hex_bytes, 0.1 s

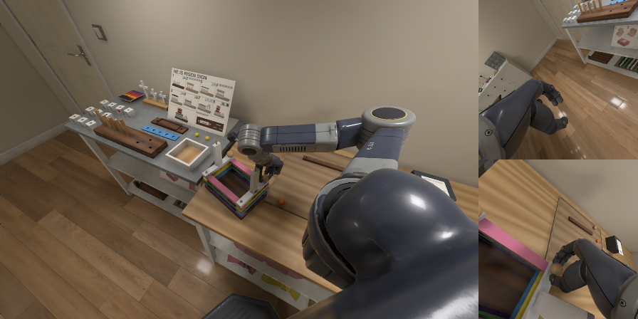R 96 531 418, -2 98 -19, 70 15 70, 22, tips 16 28 124, 24 64 125, 6 66 126, -10 43 56, -22 42 51. L -537 401 -21, 0 100 0, 70 0 -72, 32, tips 15 -23 124, 23 -70 125, 7 -70 125, -10 -40 66, -22 -39 59. Base. Head -34 46. Camera 651, 0 72 69, 100 0 0

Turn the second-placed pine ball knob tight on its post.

7FE8047F4862861ABBED48008008008008008008008008008008008008008008008047FF7FF800800800AA1800800800800800800800800800800800800800800800800800800800800
